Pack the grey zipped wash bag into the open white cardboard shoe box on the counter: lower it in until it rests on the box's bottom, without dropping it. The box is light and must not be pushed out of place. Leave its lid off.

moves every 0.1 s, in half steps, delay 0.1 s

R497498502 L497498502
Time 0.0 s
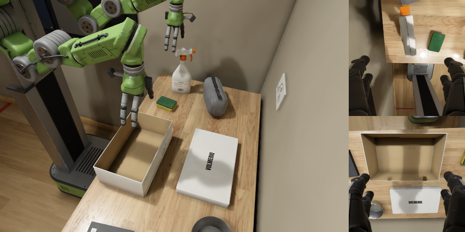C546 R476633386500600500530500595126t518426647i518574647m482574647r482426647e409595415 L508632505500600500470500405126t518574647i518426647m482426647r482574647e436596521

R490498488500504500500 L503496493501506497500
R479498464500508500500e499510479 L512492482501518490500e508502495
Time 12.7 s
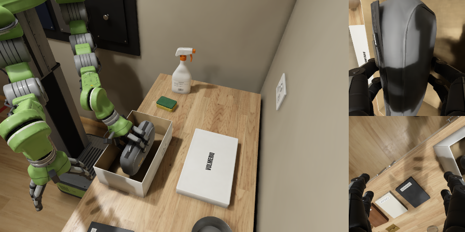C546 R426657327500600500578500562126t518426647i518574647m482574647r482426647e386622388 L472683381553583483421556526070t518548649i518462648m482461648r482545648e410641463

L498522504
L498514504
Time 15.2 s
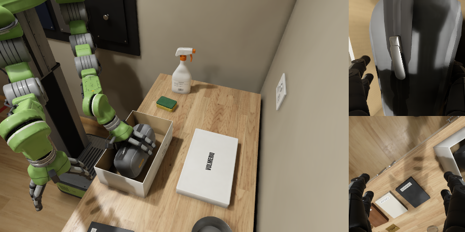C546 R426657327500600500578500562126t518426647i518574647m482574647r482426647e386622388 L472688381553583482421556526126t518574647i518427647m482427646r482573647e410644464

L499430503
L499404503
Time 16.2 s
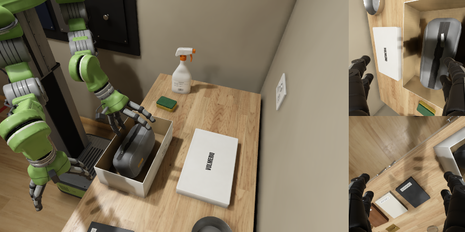C546 R425657327500600500578500562126t518426647i518574647m482574647r482426647e386622388 L472650380553583482421556526126t518573647i518427647m482427646r482573647e412623460

hold
hold
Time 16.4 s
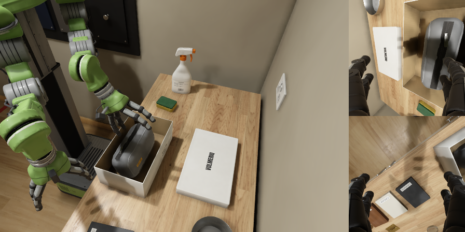C546 R426657327500600500578500562126t518426647i518574647m482574647r482426647e386622388 L472650380553583482421556526126t518573647i518427647m482427646r482573647e412624460

hold
hold
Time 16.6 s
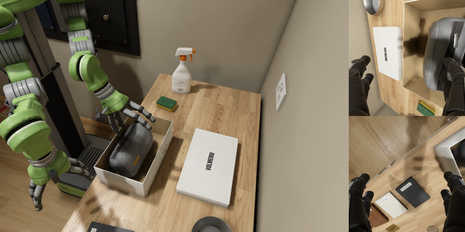C546 R426657327500600500578500562126t518426647i518574647m482574647r482426647e386622388 L472650380553583482421556526126t518573647i518427647m482427646r482573647e412624460

hold
L487514513
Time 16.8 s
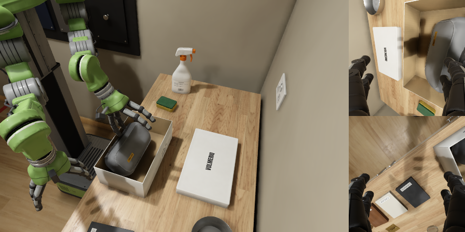C546 R425657327500600500578500562126t518426647i518574647m482574647r482426647e386622388 L472650380553583482421556526126t518573647i518427647m482427646r482573647e412624460

L475530521
L470546524
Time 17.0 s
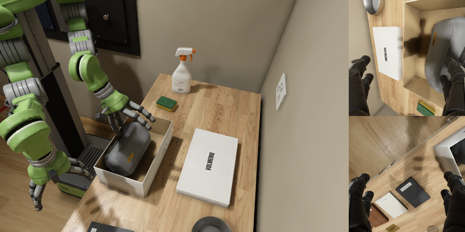C546 R426657327500600500578500562126t518426647i518574647m482574647r482426647e386622388 L471651381553583482421556526126t518573647i518427647m482427646r482573647e411626460

L475550521
L484548515
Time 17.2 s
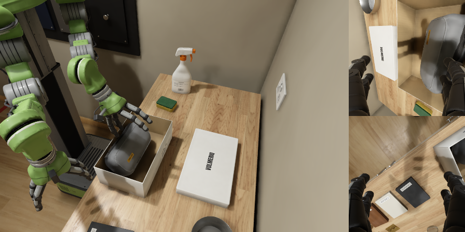C546 R426657327500600500578500562126t518426647i518574647m482574647r482426647e386622388 L468656383553583482421556526126t518573647i518427647m482427646r482573647e409632462

L491536508
L499526503
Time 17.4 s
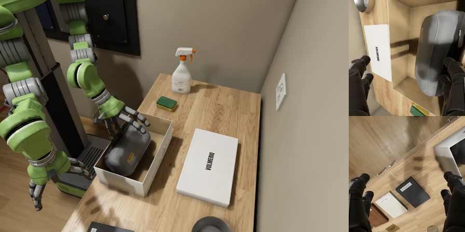C546 R425657327500600500578500562126t518426647i518574647m482574647r482426647e386622388 L466661385553583482421556526126t518573647i518427647m482427646r482573647e408636464

L509518499
L517504496
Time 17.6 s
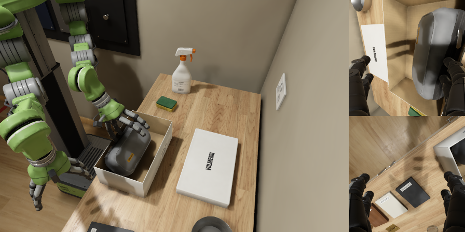C546 R425657327500600500578500562126t518426647i518574647m482574647r482426647e386622388 L466665385553583482421556526126t518573647i518427647m482427646r482573647e408638465

L521496496
L527494494
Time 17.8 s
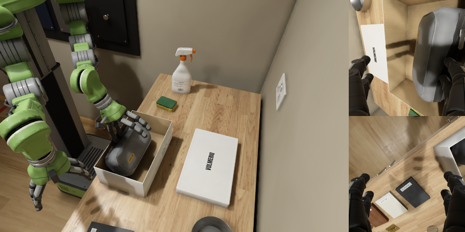C546 R425657327500600500578500562126t518426647i518574647m482574647r482426647e386622388 L468665384553583482421556526126t518574646i518427647m482427646r482573647e409637464

L532492491t500499500
L538492489
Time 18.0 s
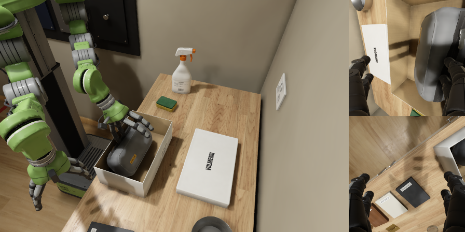C546 R425657327500600500578500562126t518426647i518574647m482574647r482426647e386622388 L470664383553583482421556526126t518574646i518427647m482427646r482573647e410635463

L540494488t500498501
L537498488
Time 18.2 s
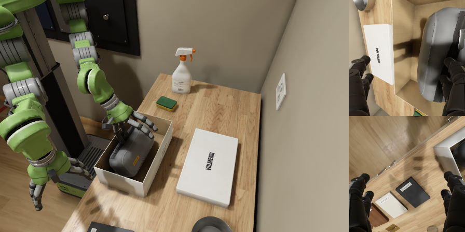C546 R425657327500600500578500562126t518426647i518574647m482574647r482426647e386622388 L475663382553583483421555526126t519574646i518427647m482427646r482573647e413631462

L536500489
Re502498496 L532502491e520474487
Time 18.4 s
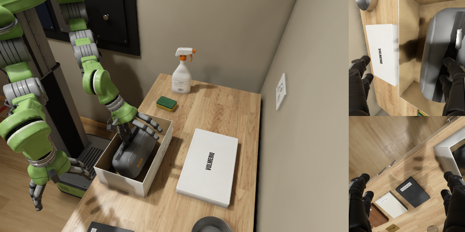C546 R426657327500600500578500562126t518426647i518574647m482574647r482426647e386622388 L479663380552583483421555526126t518573647i518427647m482427646r482573647e415627460

L526502493e517476489
L518502495e512478492
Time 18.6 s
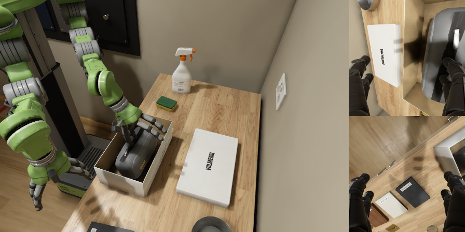C546 R426657327500600500578500562126t518426647i518574647m482574647r482426647e386622388 L482663379552583483421555526126t518572647i518427647m482427646r482573647e417624459

L512502500499500498500t500501499e507482496
L504500502t500502499e505492497
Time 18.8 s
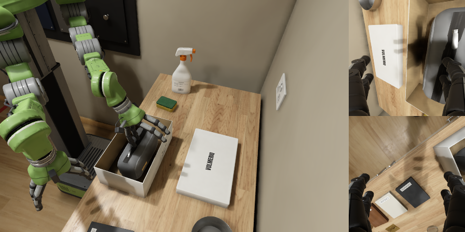C546 R426657327500600500578500562126t518426647i518574647m482574647r482426647e386621388 L485663378553583483421555526126t518571647i518427647m482427646r482573647e419622458

Lt500503499
Lt500501500
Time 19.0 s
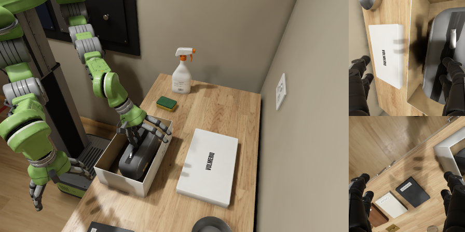C546 R426657327500600500578500562126t518426647i518574647m482574647r482426647e386621388 L486664377552583483421555526126t518572647i518427647m482427646r482572647e419621458

hold
hold
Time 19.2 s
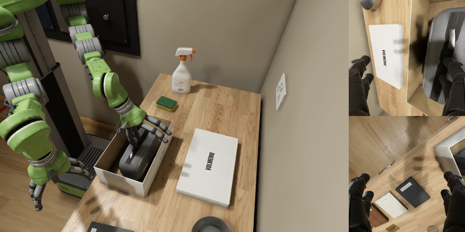C546 R425657327500600500578500562126t518426647i518574647m482574647r482426647e386621388 L486664377553583483421555526126t518573647i518427647m482427646r482572647e419621458

L498492504
L498484504
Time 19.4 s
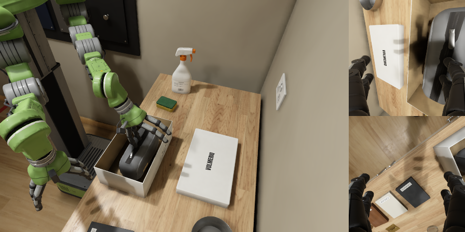C546 R425657327500600500578500562126t518426647i518574647m482574647r482426647e386621388 L486663377553583482421556526126t518573647i518427647m482427646r482572647e419621458

L494468506
L489454509
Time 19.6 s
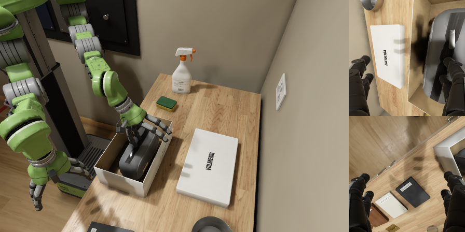C546 R426657327500600500578500562126t518426647i518574647m482574647r482426647e386621388 L486662377553583483421556526126t518573647i518427647m482427646r482572647e419620458

L481436515
L475424524
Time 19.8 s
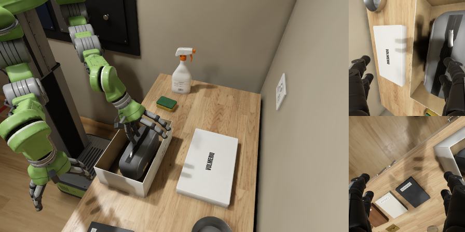C546 R426657326500600500578500562126t518426647i518574647m482574647r482426647e386621388 L485656378553583482421556526126t518573647i518427647m482427646r482572647e419619458

L466422532
L459430536
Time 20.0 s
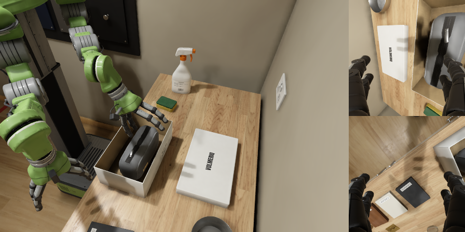C546 R425657327500600500578500562126t518426647i518574647m482574647r482426647e386621388 L482648380553583482421556526126t518573647i518427647m482427646r482572647e418617459

L464446533
L471464526
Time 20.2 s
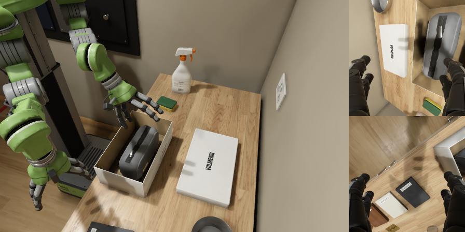C546 R425657327500600500578500562126t518426647i518574647m482574647r482426647e386621388 L477641383553583482421556526126t518573647i518427647m482427646r482572647e415618460

L484482515
hold
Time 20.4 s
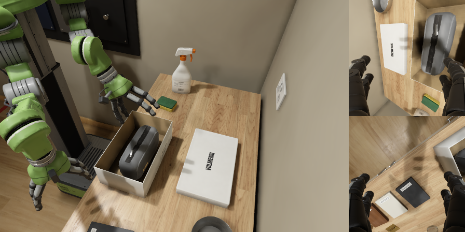C546 R425657327500600500578500562126t518426647i518574647m482574647r482426647e386621388 L475638385553583482421556526126t518573647i518427647m482427646r482572647e414618461

hold
hold
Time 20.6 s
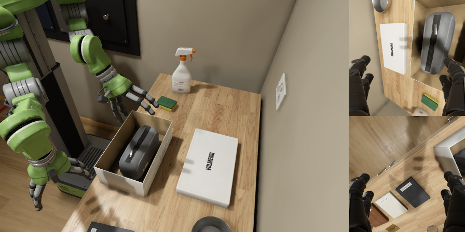C546 R426657327500600500578500562126t518426647i518574647m482574647r482426647e386621388 L475638385553583482421556526126t518573647i518427647m482427646r482572647e414618462

L499498506
hold
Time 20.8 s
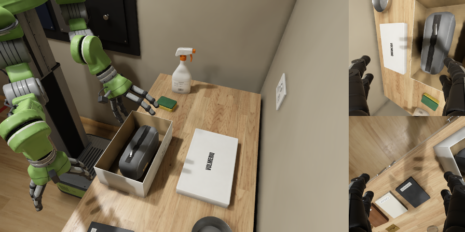C546 R426657326500600500578500562126t518426647i518574647m482574647r482426647e386621388 L475638385553583482421556526126t518573647i518427647m482427646r482572647e414618461

hold
hold
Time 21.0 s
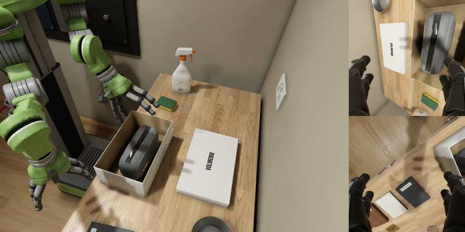C546 R425657327500600500578500562126t518426647i518574647m482574647r482426647e386621388 L475638385553583482421556526126t518573647i518427647m482427646r482572647e414618462

hold
hold
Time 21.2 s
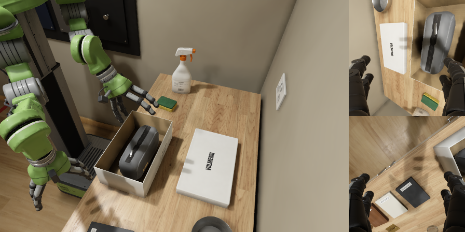C546 R425657327500600500578500562126t518426647i518574647m482574647r482426647e386621388 L475638385553583482421556526126t518573647i518427647m482427646r482572647e414618462

hold
hold
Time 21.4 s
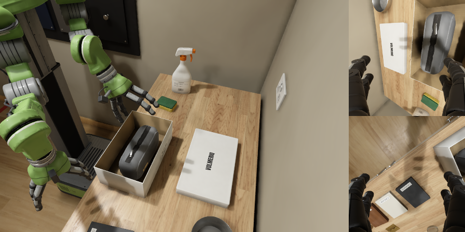C546 R425657327500600500578500562126t518426647i518574647m482574647r482426647e386621388 L475638385553583482421556526126t518573647i518427647m482427646r482572647e414618462

done
